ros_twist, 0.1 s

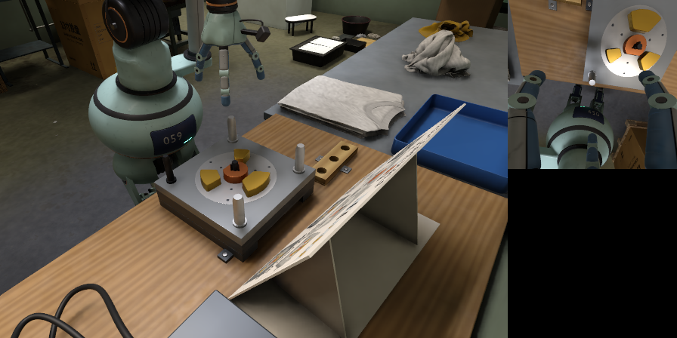R 264 47 224, 0 0 -100, -23 -97 0, 142, tips 0 -82 147, 71 41 147, -71 41 147. Base. Camera 818 -380 533, -58 52 -62, 68 73 -3

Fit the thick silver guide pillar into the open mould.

finished: true
